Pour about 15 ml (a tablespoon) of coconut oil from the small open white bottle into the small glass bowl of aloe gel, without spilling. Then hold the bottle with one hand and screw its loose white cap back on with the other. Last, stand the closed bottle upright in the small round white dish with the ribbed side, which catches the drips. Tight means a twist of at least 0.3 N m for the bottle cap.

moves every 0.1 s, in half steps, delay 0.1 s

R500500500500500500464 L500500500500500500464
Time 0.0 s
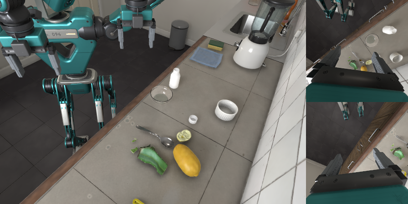C546 R421592364500600500599500516094e352550385 L492587403500600500599500516094e520554468

R503500501502502499500 L505504497500496500500
R509502504508504498500 L514512493499492498500
R518506509517508498500 L530526485496484497500
R524508512525512496500 L546538479495476494500
R530508514529516495500 L557546476494470492500
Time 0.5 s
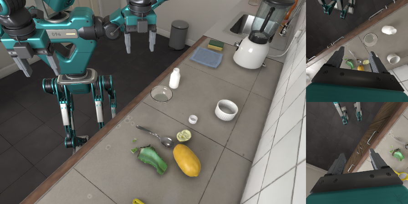C546 R424593365502600509599497512068e354552384 L496592401502600499597498526070e521555468

R532508515531518495500 L560550472492468493500
R536510518533518495500 L562552471492468493500
R536508518533518495500 L563552470492466493500
R533506517533518495500 L563550470492466493500
R535506516533518495500 L564550472494466492500
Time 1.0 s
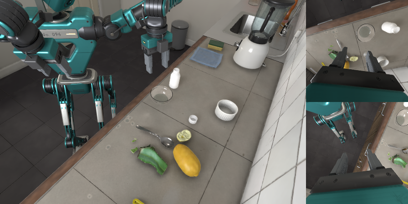C546 R433595370511592538599491493058e361559380 L513606393510599494584495555058e525562467

R535508516533516495500 L564552472494466492500
R534506514533516495500 L564552472492466493500
R536504513533518495500 L564550472491466491500
R536504513532518493500e511528490 L564550472491466491500
R536506513532518493500 L563552473492466493500
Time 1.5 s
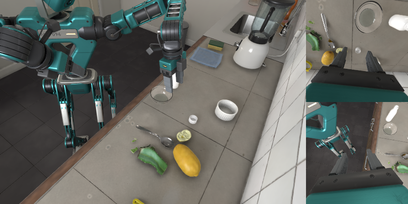C546 R443597374524575562596492474058e367569376 L532620385520598492561494579058e527565463

R536504513533518495500 L563552473492466493500
R536502513533518495500 L563552473494466492500
R535504512533518495500 L557556476494466492500
R535504512531518495500 L550558479492468493500
R532502511531516495500 L545560482492470493500
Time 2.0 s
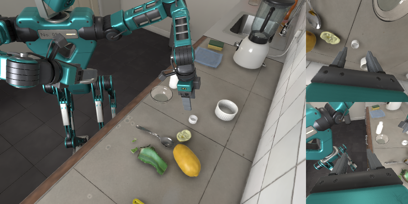C546 R453598377539551577590498456058e368578373 L548635378529595494531497595058e528567454

R527502509524514495500 L533550486495476494500
R518502504516510496500 L520534490496484496500
R510500502510504497500 L509518496496490497500
L504506500
hold
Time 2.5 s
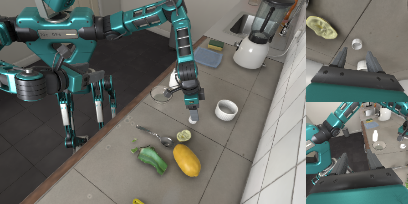C546 R458598379548536580585503448058e368585371 L555646375534594495514500599058e528569447

hold
L500502500500500500496
L500508500
L499516498
L499528498500500500496
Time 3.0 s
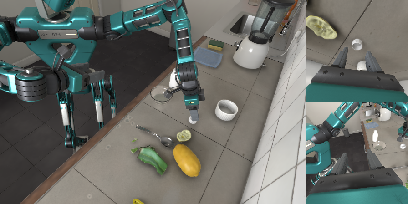C546 R458598379548536580585503448058e368585371 L555647375534594495514500599054e528569447

L502536499
L502532499500500500496
L500522500
L499510498
hold
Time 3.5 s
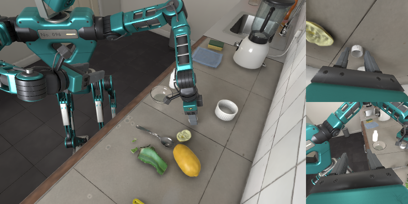C546 R458598379548536580585503448058e368585371 L555654375534594495514500599046e528571444

hold
L500500500500502500496
hold
L501500502500500500496
hold
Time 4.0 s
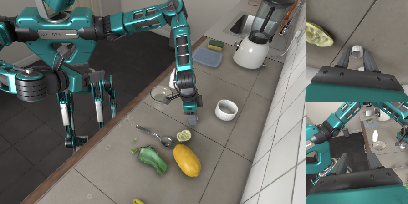C546 R458598379548536580585503448058e368585371 L555654374534594495515500599038e528572444

L500500500500500500496
hold
L500500500500500500496
hold
L500500500500500500496
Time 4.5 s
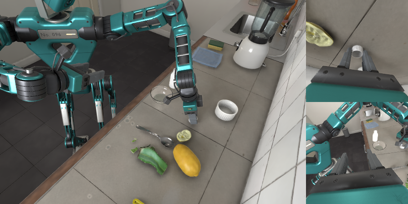C546 R458598379548536580585503448058e368585371 L555654375534594495515500599034e528572444

hold
hold
R505500502504504500500 L496490500497500504500
R511500504509506500500 L491478500493502508500
R518502504517508498500 L480462501487504515500
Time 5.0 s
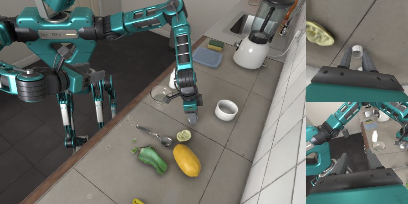C546 R459598379549534580584505446058e368586371 L555653375532594493515502599034e528572445

R526502507522512496500 L470450502483506520500
R529502508527516496500 L458446505480508523500
R530502507529516495500e493530495 L446448509479508524500
R532502506530516494500 L440452510479508524500e518562567
R531502504530516496500 L438454511479508524500e517586556
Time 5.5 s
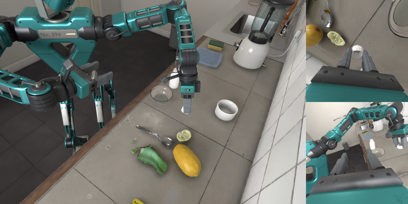C546 R467599381560513579578515439058e367593370 L544639376512596474519523595034e532577462

R527502504527514496500 L442460509482508522500e516628532
R524502504522512496500e496520497 L445462507483508520500e508654498
R523504502522512496500e497530499 L452466511485506519500e496632487
R527502504525514496500e498542501 L444456508482508522500
R529502504529516495500 L439452513479506526500
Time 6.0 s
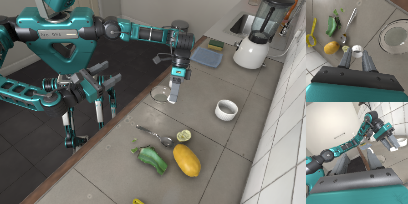C546 R474599382570492571570528434058e367602369 L528627379490590457519544588034e535610468

R531502504530516494500 L436450514478508527500
R531504504530516496500 L436450514479508524500
R530502501528516497500 L436448514479508524500
R525502501525514496500 L436446514478510527500
R519504502518510496500 L436446514478510527500
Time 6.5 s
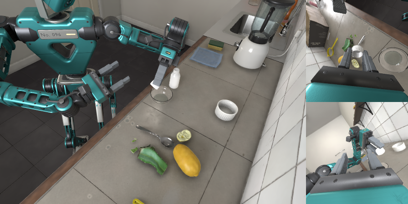C546 R482600383579471555562543434058e368615371 L510613383466574441512565575034e531626465

R513502503512506496500 L436448514479508524500
L440450514479508524500
R500500500 L448456513482508522500
L462466508486506516500
L474478506492504511500
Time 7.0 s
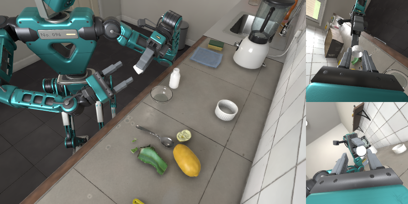C546 R484600383580466549560547435058e369620372 L494600387448552433501580561034e528634461

L488490504496502506500
hold
hold
R507496505500500500496
R517492512
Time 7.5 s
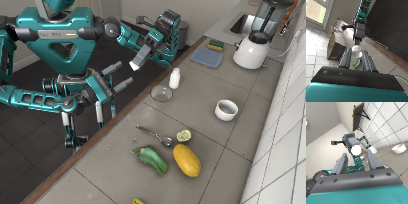C546 R484600383580466549560547435058e369620372 L492598387445548432499581558034e527636460

R527488518
R533484521501500502496
R530486519
R521490514500500500496
R510496506
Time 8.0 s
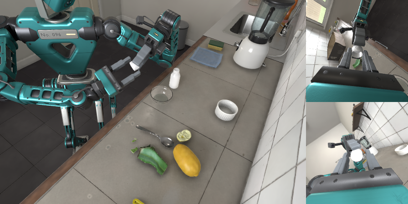C546 R492597388580466549560547435047e375618374 L492598387445548432499581558034e527636460

hold
hold
R498500501500500500496
hold
R500500500500500500496
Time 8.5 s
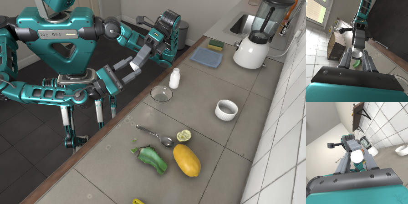C546 R492597389580466549560547435042e376618374 L492598387445548432499581558034e527636460

hold
R500500500500500500496
hold
R500500500500500500496
hold
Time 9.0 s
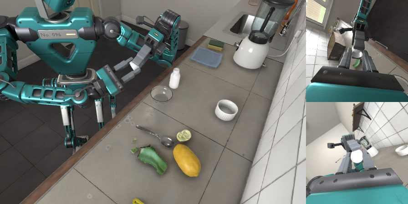C546 R492597389580466549560547435034e376618374 L492598387445548432499581558034e527636460

R500500500500500500496
hold
hold
R500500500500500500506 L500500500500500500510
hold
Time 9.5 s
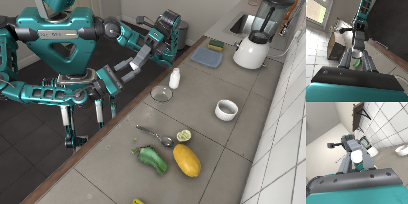C546 R492597389580466549560547435033e376618374 L492598387445548432499581558034e527636460

hold
hold
L504498503500500500531
L507494510
R492500497499500503500 L513490516
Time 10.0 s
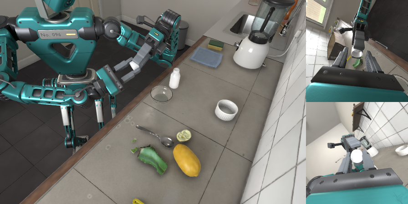C546 R492597389580466549560547435033e376618374 L493597388445548432499581558057e527636460

R479498493496500506500 L516486519
R459494485493500513500 L517484521
R439492481489500519500e428440469 L513486518
R436492480487500518500 L508492512
R451494482491500513500 L503496505
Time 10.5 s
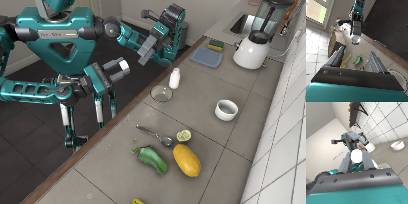C546 R482595385583478551554549432033e365611370 L496594393445548432499581558075e528635461

R472496489496500509500
R489498496
R498500501
hold
hold
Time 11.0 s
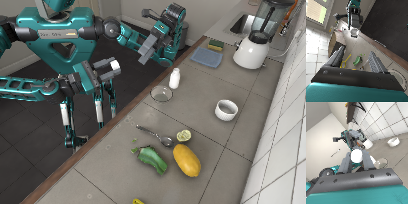C546 R477595383585484551551550430033e357604367 L497594393445548432499581558075e528634461

hold
R500500500
L496500497501502497500
L494500496504506498500
L493500495505508497500e508484494
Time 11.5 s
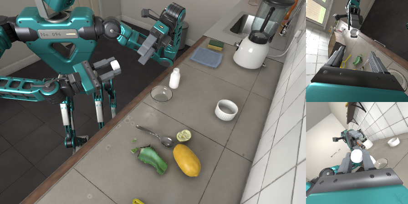C546 R477595383584484551552550430033e358604368 L496594393445549433501581559075e528634461

L490500494507508496500e508482489
L487502493509508496500e509476491
L487502493509510496500e511472495
L489504492512512496500e513468494
L491504491513510496500e513464494
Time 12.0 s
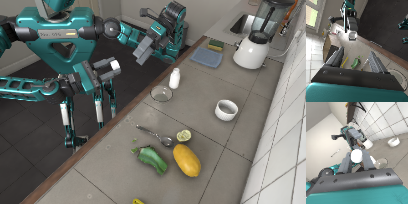C546 R477595383584484551552550430033e358604368 L493594391441556442509576565075e530628459

L492504493515510495500e513462498
L496506496517508494500e512458496
L502508495520506495500
L505508497520504495500
L512510501521502496500
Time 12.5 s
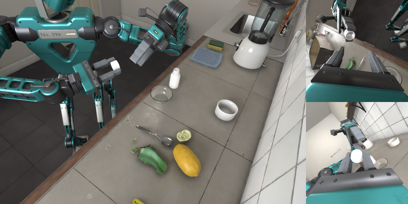C546 R477595383584484551551550430033e358604368 L492596389440568458518563576075e534616458

L519510502521500498500e506458513
L527510504521496498500e505454520
L534512510522492500500e504454527
L541512515521490503500e502458535
L547512519520486504500e497458539
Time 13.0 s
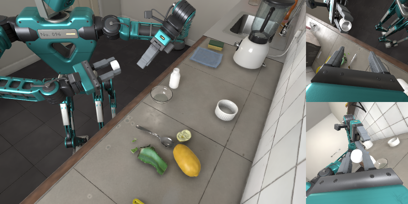C546 R477595383584484551552550430033e358604368 L499599391442576471516545588075e536603464

L554512522519482506500e497460544
L558512527518480509500e493462548
L562512534517478512500e491470549
L563512540513476513500e489484550
L564514546513474516500e488494551
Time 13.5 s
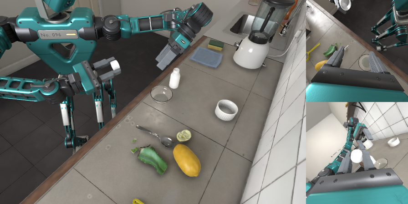C546 R477594383584484551552550430033e357604367 L515602398440576473496530595075e534593476

L564520551512472519500e487498549
L562522552510472520500e483500551
L559524555506472521500e482506549
L553526556504474521500e479510551
L549528558502474521500e480514546
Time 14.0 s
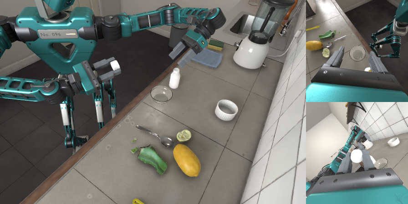C546 R477595383584484551551550430033e357604367 L532607413435566462466519592075e530593491

L544530556502474521500e480514541
L537534555500476522500e479518539
L530534552499478521500e481520534
L526534547498480519500e482524531
L522534543498482519500e483522529
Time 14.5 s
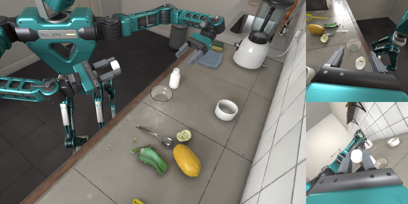C546 R477595383584484551551550430033e357604367 L543616428433552446442510581075e524598503

L517532538497484517500e482520522
L513530534498486514500e485522519
L510524529497488513500e489518514
L506522521498492510500e488510513
L504518516499494507500e493514508
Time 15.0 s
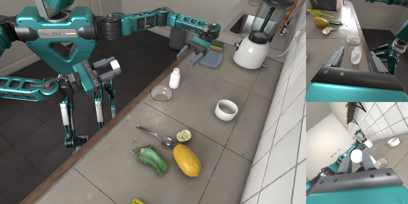C546 R477595383584484551552550430033e357604368 L546624438435540436431502572075e519603509

L503510510498496505500
L501506506499498503500
L501502502
hold
hold
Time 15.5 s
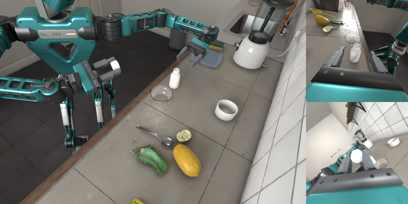C546 R477595383584484551552550430033e357604367 L547626440435537434429500570075e518606510

R495500498496500506500 L498512496500502500500
R489500496492500511500 L496524493500506500500
R481502494488498517500 L493536490500510500500
R476502492487498522500 L492544488500512500500
R479502493487500520500 L495540489500510500500
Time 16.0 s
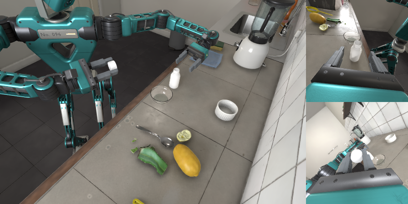C546 R473595382585496552547550427033e355598367 L546632438431537438433500574075e519606509

R485502496491500513500 L496530493500508500500
L498516496
R499498498499500503500
hold
R500500500
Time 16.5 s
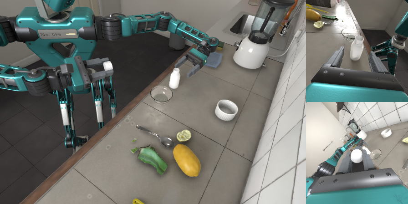C546 R471595381585507552542550425033e352589368 L545638437428537441437500577075e521607505

hold
hold
L494504496500500500497
L488508490
L480510483
